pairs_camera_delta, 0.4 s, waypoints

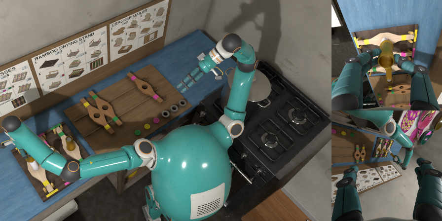R 79 -116 1248, -71 57 42, -22 38 -90, 126, tips 0 -75 146, 12 74 147, -12 74 147. L -643 183 1428, -13 54 83, -50 -76 42, 26, tips 0 22 145, 12 -19 146, -12 -23 146. Base. Camera 1600, 13 -54 -83

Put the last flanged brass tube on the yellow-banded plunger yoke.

R: position x=-1 y=+0 z=-1 index index_x=+0 index_y=+0 index_z=+0 middle middle_x=+0 middle_y=+0 middle_z=+0 | L: position x=+1 y=+25 z=+20 rotation rx=-0.1 ry=-0.4 rz=+0.1 grip=-14 thumb thumb_x=+0 thumb_y=-17 thumb_z=-6 index index_x=+0 index_y=+11 index_z=-4 middle middle_x=+0 middle_y=+14 middle_z=-5 | base forward=+0 left=+0 turn_left=+0.0
